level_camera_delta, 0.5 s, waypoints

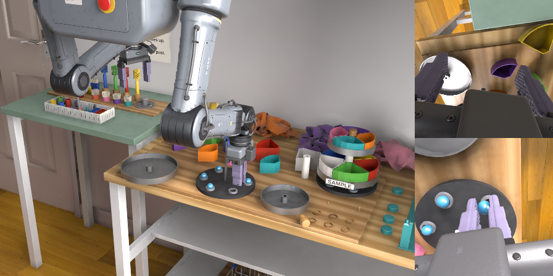R 103 760 1388, 1 100 0, -47 0 -88, 16. L -256 572 1778, 0 100 0, 73 1 69, 94. Base. Camera 830, 0 41 91, 100 -1 0

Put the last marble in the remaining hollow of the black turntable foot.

R483519502500500500484 L500500500 B500500500
